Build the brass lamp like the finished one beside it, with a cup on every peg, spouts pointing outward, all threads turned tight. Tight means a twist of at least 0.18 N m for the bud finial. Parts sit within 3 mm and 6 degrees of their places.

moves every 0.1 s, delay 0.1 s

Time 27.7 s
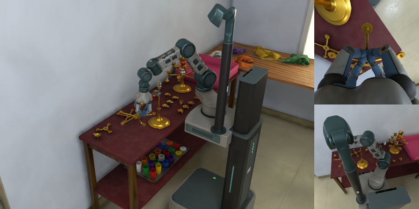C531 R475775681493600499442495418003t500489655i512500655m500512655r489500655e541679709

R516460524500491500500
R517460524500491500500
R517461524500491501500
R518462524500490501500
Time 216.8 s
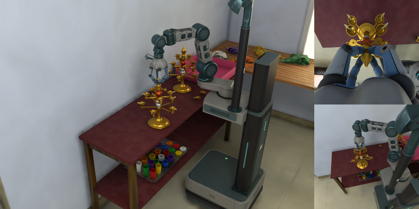C531 R500739720500600500599500511021t500480658i520500658m500521658r479500658e565670751

R501499500500504500500m500463474r539500473
R501498500500523500500t500523485r538500473
R501498500500544500500i463500474m500465475
R501498500500554500500t500523486
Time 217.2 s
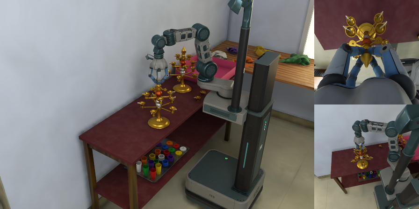C531 R500739720500600500600500505018t500482656i518500657m500519657r481500657e565670751

R500498500500556500500
R500498500500556500500
R500498500500556500500
R500498500501556500500
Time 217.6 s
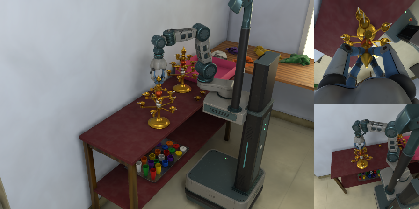C531 R500739720501600500567499426018t500482656i518500657m500519657r481500657e566669750

R500498500501556500500
R500498500500556500500
R500498501500556500500
R500498501501556500500
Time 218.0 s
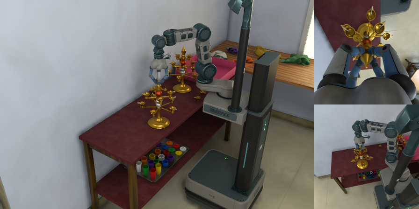C531 R500739720500600500492500400018t500482656i518500657m500519657r481500657e567669747

R500498501501556500500
R500498501500556500500
R500498501500556500500
R500498501500556500500
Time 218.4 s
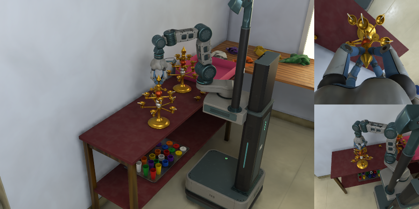C531 R500739720500600500421500438018t500482656i518500657m500519657r481500657e568669745

R500498501500556500500
R500498501500556500500
R500498501500556500500
R500498501500556500500
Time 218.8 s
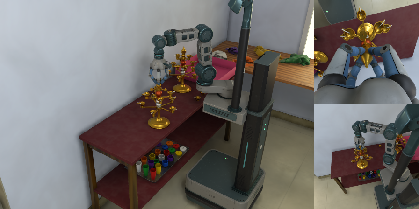C531 R500739720500600500401500515018t500482656i518500657m500519657r481500657e569668741

R500498501500556499500
R500498501500556499500
R501498501500556500500
R501498501500556500500
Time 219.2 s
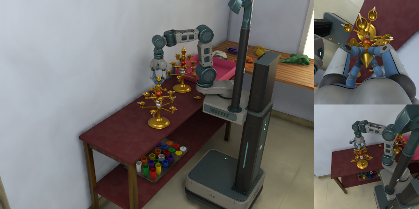C531 R500739720500600500444500583018t500481656i518500657m500519657r481500657e570668737

R501498501500556500500
R501498501500556500500
R501498501500556500500
R501498501500556500500
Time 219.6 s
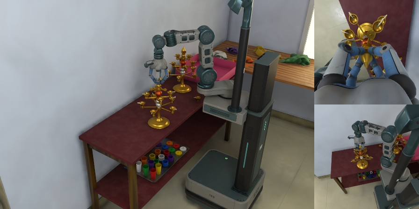C531 R500739720500600500522500598018t500481656i518500657m500519657r481500657e571668733

R501498501500553500500
R501498501500534500500
hold
R501500501500498500500
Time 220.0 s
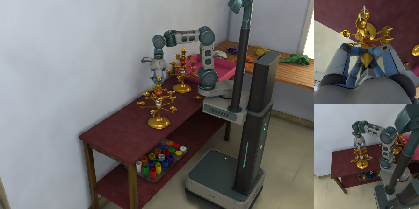C531 R500739720500600500579500561018t500482656i518500657m500519657r481500657e572668729

hold
hold
hold
hold
R501499501500509500500m499464474
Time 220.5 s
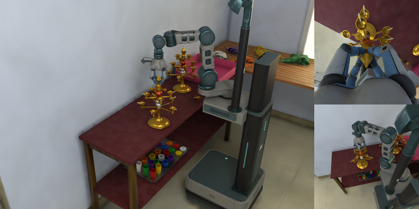C531 R500739720500600500578500563018t500482656i518500657m500519657r481500657e571668729

R501499501500518500500
R501500501500517500500
R501499500500511500500
hold
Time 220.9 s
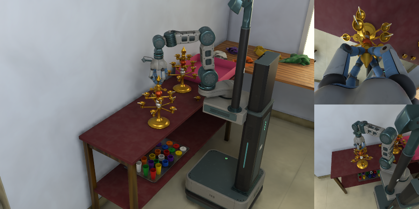C531 R500739720500600500587500548018t500481656i518500657m500519657r481500657e572668728

hold
hold
Rt500512494i480500489m500480489r521500489
Rt500500501i499500500m500501500r499500500
Rt500498500i502500500m500502500r498500500
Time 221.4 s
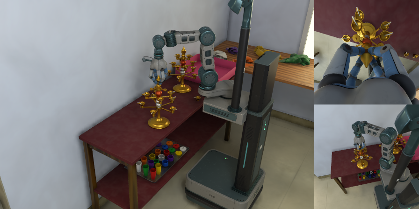C531 R500739720500600500589500545019t500481656i518500657m500519657r481500657e572668728

Rt500496500i504500500m500504500r496500500
Rt500490499i512500499m500510499r490500499
R500500501t500486500i515500499m500512500r487500500
Rt500490500i511500500m500509500r491500500
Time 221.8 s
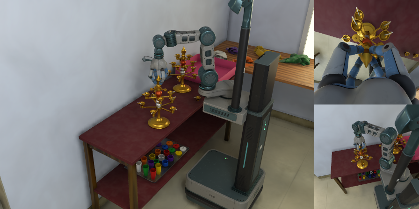C531 R500739720500600500589500545033t500474657i526500657m500526657r474500657e572668728

Rt500496500i504500500
Rt500500501
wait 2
R500499500
R500491500
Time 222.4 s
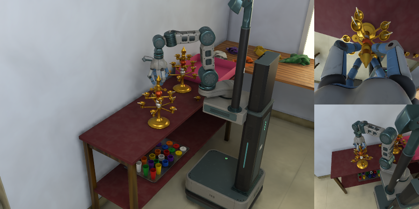C531 R500739720500600500590500545047t500467658i533500657m500532657r467500657e572668728

R500478500
R502466500499500504500
R505458501498500511500
R513459505498500514500
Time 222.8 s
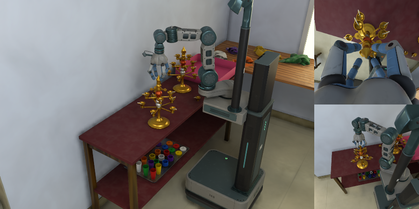C531 R500729720496600499589504545046t500467658i533500657m500532657r467500657e573668728

R522467509499500512500
R530483515501499507500
R538502521503496501500
R542518526505492496500
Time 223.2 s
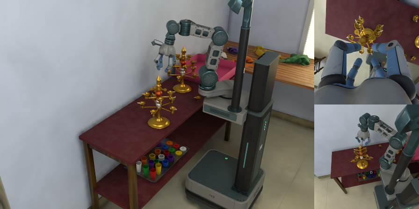C531 R510718725481598499587518546046t500467658i533500657m500532657r467500657e591669729

R541528530507489493500
R540534531507488491500
R539537531507487490500e510500473
R536539533507486490500
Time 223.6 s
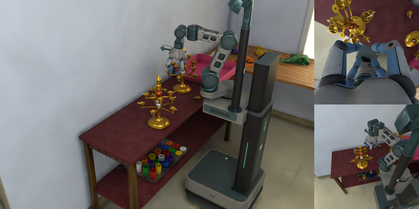C531 R528729737490599505580506560046t500467658i533500657m500532657r467500657e604672719

R535540533507485491500
R534540534507484493500
R534540535507484495500e513511498
R531537533506485496500e515515502
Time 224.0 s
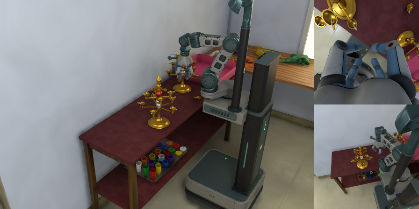C531 R543746751498599512565492576046t500467658i533500657m500532657r467500657e608673713

R519523521504491498500e510511504
R507508508
hold
hold
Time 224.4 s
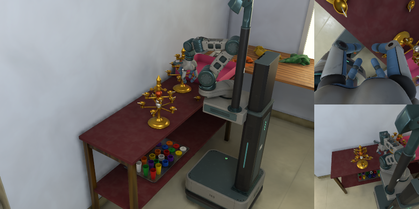C531 R550754758499599516556487582046t500467658i533500657m500532657r467500657e612678714

hold
hold
hold
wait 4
R489506510499496499500e481491503
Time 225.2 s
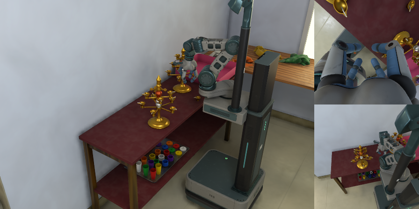C531 R550754758499599516556487582046t500467658i533500657m500532657r467500657e612678714

R477512521499491497500e460481508
R468521533499484496500e442476517
R464527540499479495500e437480532
R465531544498475494500e438487545
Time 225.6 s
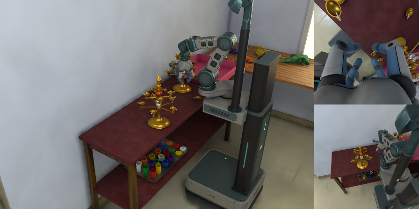C531 R542759766501599515544486588046t500467658i533500657m500532657r467500657e598671718

R466534545498472494500
R467535544498470495500
R468535543497470495500
R467535543497469494500
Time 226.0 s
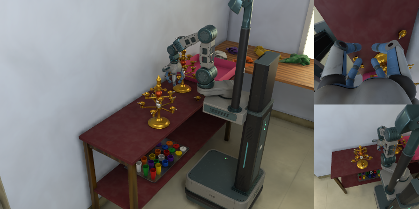C531 R528773784505599513506487599046t500467658i533500657m500532657r467500657e572668739

R466535543497469494500
R465535541496470495500
R465535541496471495500
R463535541496472495500
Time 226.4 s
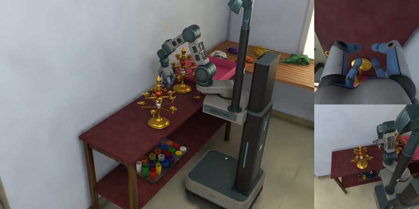C531 R514787802510599510462494592046t500467658i533500657m500532657r467500657e551676762

R462534539496474496500
R464530535497479497500
R470525529498484499500
R482515516499491500500
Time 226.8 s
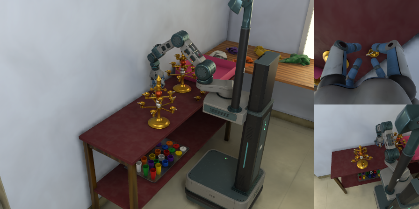C531 R501800817513599508434503575046t500467658i533500657m500532657r467500657e535692779

R493505506
hold
hold
hold
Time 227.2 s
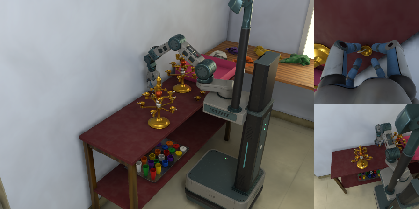C531 R495805823513599508426505568046t500467658i533500657m500532657r467500657e532698783

R502508502500498500500
R503516503500496500500
R503518503
R502514501t500506499i496500500m500496500r505500500
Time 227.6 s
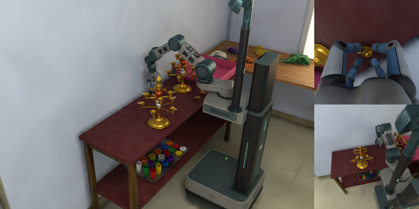C531 R495808823513599508425505566046t500467658i533500657m500532657r467500657e532699784

R501508500
R501504501t500506500i496500500r505500500
Rt500504500i496500500m500496500r505500500
Rt500504500i496500500m500496500r505500500
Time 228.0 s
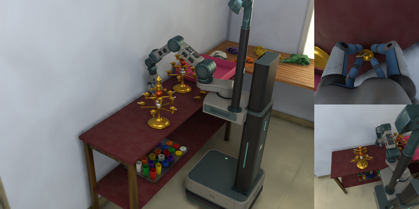C531 R496813824513599508424504565038t500472657i529500657m500529657r471500657e531702785

Rt500499500i501500500m500499500r500500499
Rt500503499i496500499m500496499r505500498
R499498499t500507497i491500496m500492496r510500495
R498485498t500510496i487500495m500488495r514500495
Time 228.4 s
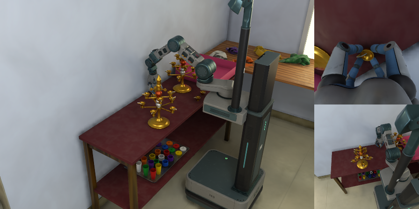C531 R496813824513599508424504565035t500473658i528500657m500528657r473500657e531701785

R496471493
R495461480500496500500i488500495r512500495
R494458467499491500500t500508497
R494459459497482499500
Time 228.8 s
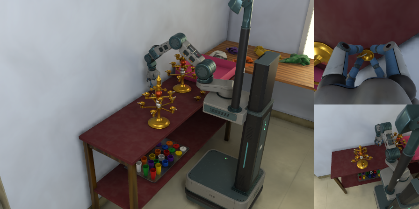C531 R495802820512599509423504563033t500474657i527500657m500527657r474500657e533695781

R494462456495473499500
R495465456494467499500
R495467456494464500500
R495468458494463500500
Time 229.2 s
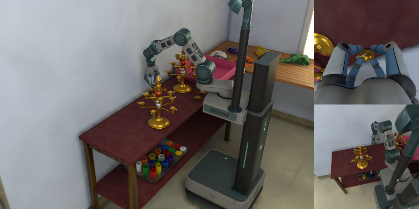C531 R491784800509599507404507525033t500474657i527500657m500527657r474500657e539684769

R495469459494462500500
R495470461495461501500e516487480
R495470461495460501500
R496470461495460501500
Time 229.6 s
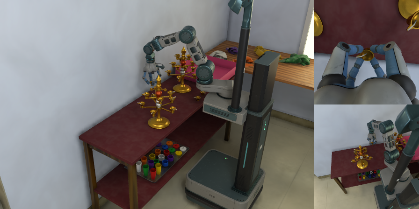C531 R489771782505600504405506469033t500474657i527500657m500527657r474500657e547677759

R496471463496460502500
R496472464496460503500
R496472462497460503500
R496472462497460503500
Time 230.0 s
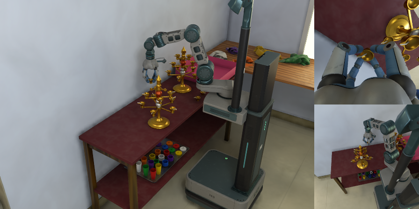C531 R487759766500600500439500421033t500474657i527500657m500527657r474500657e554673754

R496471462498459503500
R496471462498460504500
R496472461499460504500
R497472460499461504500
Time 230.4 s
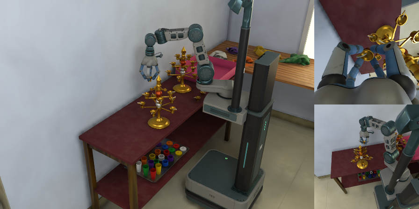C531 R484746749496600497495496400033t500474657i527500657m500527657r474500657e558671750

R498472458499461505500
R499472456500462505500
R501475455500464505500
R504484454500468505500
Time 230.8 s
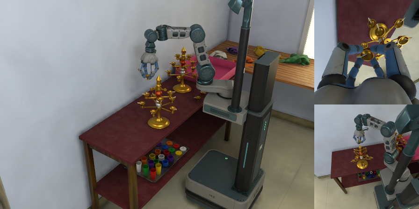C531 R483736734492600494544498410033t500474657i527500657m500527657r474500657e560670747

R508495458500472505500
R513510471501477504500
R514521487501482503500
R509517498500490502500
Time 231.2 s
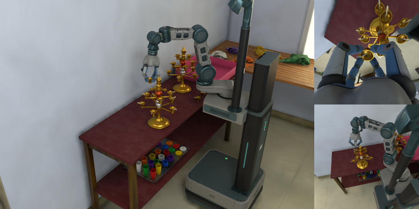C531 R487735716489599491579504439033t500474657i527500657m500527657r474500657e562670742

R504507501
R501501500
Ri488499495m501489496r511499496
hold
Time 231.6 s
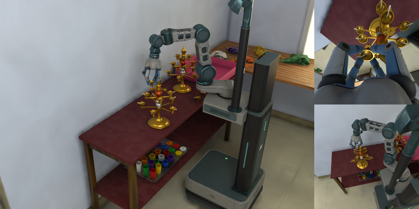C531 R489738716488599490583505444033t500474657i527500657m500527657r474500657e565669743

hold
hold
R500504499501502500500
R500509498502503500500
R500510498i488499495m501489495r511499495
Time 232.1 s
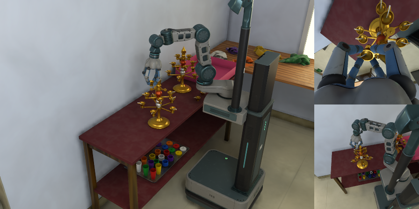C531 R488738716488599491582505443033t500474657i527500657m500527657r474500657e565669743

R500508500
R500507501i488499495m501489495r511499495
R500506500i488499495m501489496r511499496e501499496
R500504500i488499495m501490496r511499496
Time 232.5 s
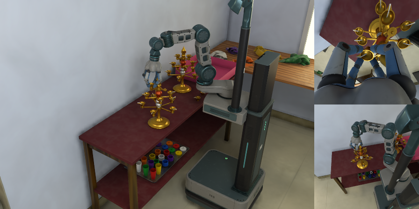C531 R488742715488599492581505442033t500474657i527500657m500526656r474500657e565669742

Ri488499495m501489496r511499496
Ri488499495m501489496r511499496
Ri488499495m501489496r511499496
R500500500t500506498i491499497m501492497r509499497
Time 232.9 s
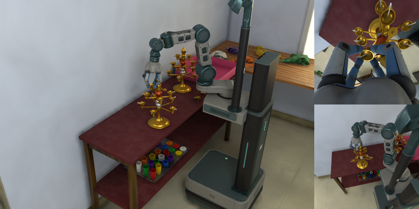C531 R489743715488599492581505442033t500474657i527500657m500527657r474500657e565669741

Rt500502499i497500499m500497499r503500499
Rt500499500i501500500m500501500r499500500
Rt500497500i503500500m500503500r497500500
Rt500496500i505500500m500505500r495500500
hold
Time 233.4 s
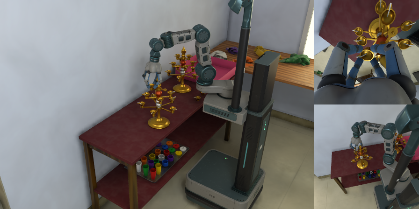C531 R488743715488599492581505442037t500472657i529500657m500528657r472500657e565669741

Rt500497500i502500500m500502500
Rt500498500m500501500r498500500
Rt500498500
R500499500
R500496500i501500500m500501500
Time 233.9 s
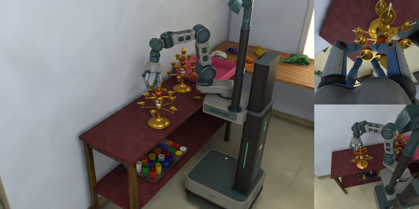C531 R488743715488599492581506442045t500468657i532500657m500532657r468500657e565669741

R502485501
R502471504500501500500
R494458510
R485453516499501501500
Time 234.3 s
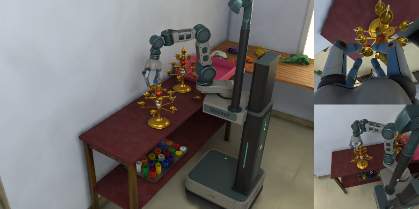C531 R489737716487599492581506441046t500467657i533500657m500533657r468500657e566669741

R482454523497508506500
R484457528494516511500
R492459530492522513500
R498462534491524512500
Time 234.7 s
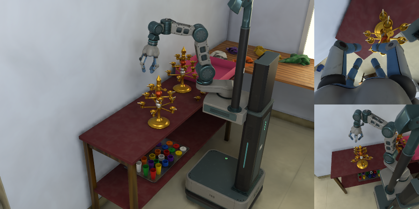C531 R483720723481598491575509435046t500467657i533500657m500533657r468500657e564669747

R509467538490527510500
R521473542489529506500
R533484541489531501500
R540495538488532496500
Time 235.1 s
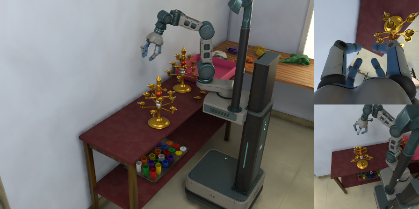C531 R486703740460591490539507408046t500467657i533500657m500533657r468500657e577668756

R543505533488533493500
R544511531488534492500
R544517527488534491500
R543521524488535490500
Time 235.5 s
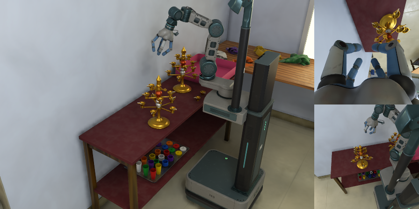C531 R503703755462592493491489401046t500467657i533500657m500533657r468500657e594668765

R543525523488535490500
R541528521489535490500
R540530520489536489500
R539531520490536489500
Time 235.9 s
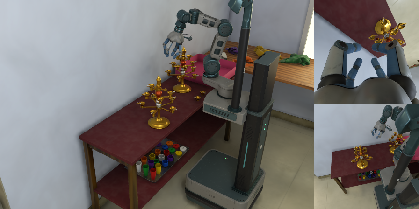C531 R522713765470595494442477422046t500467657i533500657m500533657r468500657e609670772

R538533520491535489500
R536535518492535489500
R535537518492535490500
R535539518493535492500
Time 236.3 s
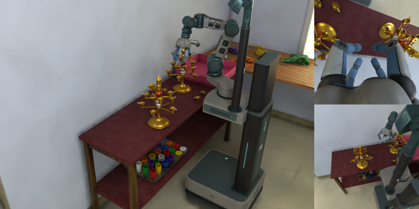C531 R539727773482598493408481466046t500467657i533500657m500533657r468500657e621671775

R535542518494534494500e527507496
R533544518495533495500
R532546518496532496500
R530547518497529497500e521501502
